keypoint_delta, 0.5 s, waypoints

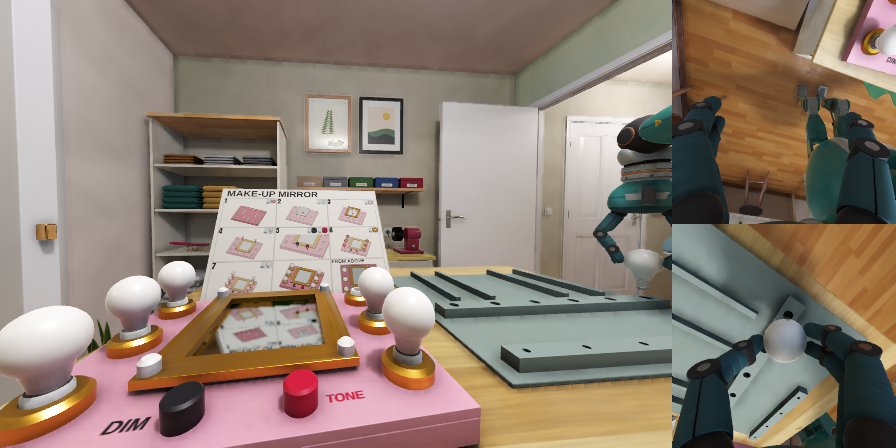R 590 77 430, 0 100 0, 66 0 -75, 40, tips 0 -29 145, 12 28 146, -12 29 147. L -358 -40 14, 0 100 0, 94 0 34, 126, tips 0 75 145, 12 -74 147, -12 -74 147. Base. Head -20 2. Camera 178, 0 3 100, 100 0 0

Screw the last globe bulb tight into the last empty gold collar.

R409460487500500477500500522t500511497i500492498m500490498 L500500500 B500500500
